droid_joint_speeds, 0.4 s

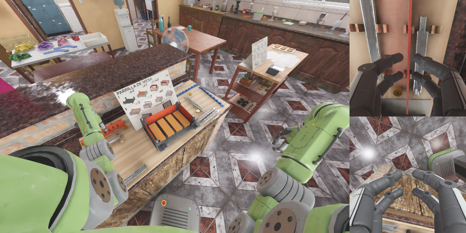R joints 36 -6 91 31 113 156 -84, 440 -459 1113, 0 0 -100, -94 33 0, 16, tips 18 -16 147, 18 16 147, -18 16 147, -18 -16 147. L joints 45 14 51 43 51 -137 -124, 439 559 1008, -1 0 -100, 64 76 0, 15, tips 18 16 146, 18 -16 147, -18 -16 146, -18 16 146. Torso joints 823. Base. Camera 109 14 1664, 62 11 -78, 17 -99 0

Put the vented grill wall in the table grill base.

[0.00, 0.00, 0.00, 0.00, 0.00, 0.00, 0.00, 0.88, 0.000, 0.000, 0.000, 0.000, 0.000, 0.000, 0.000, 0.000, 0.000, 0.000, 0.000, 0.000, 0.00, 0.01, -0.07, 0.01, -0.06, 0.08, -0.06, 0.89, 0.000, -0.004, 0.000, 0.000, 0.004, 0.000, 0.000, 0.004, 0.000, 0.000, -0.002, 0.000, 0.000, 0.000, 0.000, 0.000]
